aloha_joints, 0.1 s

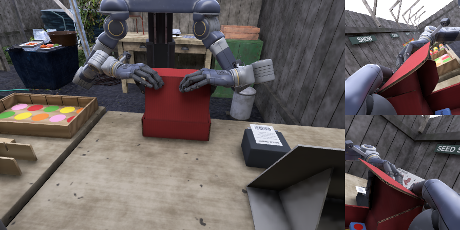R joints 81 37 -91 122 81 -43 -23, 422 -47 179, 28 65 -71, 55 50 67, 78, tips 15 0 124, 21 92 126, 4 94 126, -13 93 122, -28 95 107. L joints 43 46 -48 82 110 -88 -60, 463 86 174, -9 -64 -76, -6 77 -63, 79, tips 16 0 124, 21 -93 125, 4 -94 125, -12 -94 121, -28 -93 108. Torso joints 509. Base. Camera 1084 -46 445, -87 9 -49, 9 100 2
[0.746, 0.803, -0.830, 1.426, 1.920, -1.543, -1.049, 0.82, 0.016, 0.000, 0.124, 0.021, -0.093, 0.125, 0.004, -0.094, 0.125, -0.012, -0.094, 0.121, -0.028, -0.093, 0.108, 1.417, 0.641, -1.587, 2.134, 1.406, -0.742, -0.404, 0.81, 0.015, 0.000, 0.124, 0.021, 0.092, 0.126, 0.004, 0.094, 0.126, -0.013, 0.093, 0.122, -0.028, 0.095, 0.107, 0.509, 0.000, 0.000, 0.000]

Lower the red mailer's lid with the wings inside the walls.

[0.733, 0.814, -0.831, 1.418, 1.911, -1.534, -1.057, 0.66, 0.017, -0.006, 0.125, 0.021, -0.093, 0.125, 0.004, -0.093, 0.125, -0.012, -0.094, 0.121, -0.028, -0.094, 0.107, 1.360, 0.654, -1.538, 2.078, 1.487, -0.750, -0.476, 0.78, 0.013, 0.002, 0.124, 0.022, 0.092, 0.125, 0.004, 0.094, 0.126, -0.013, 0.094, 0.122, -0.028, 0.095, 0.107, 0.509, 0.000, 0.000, 0.000]
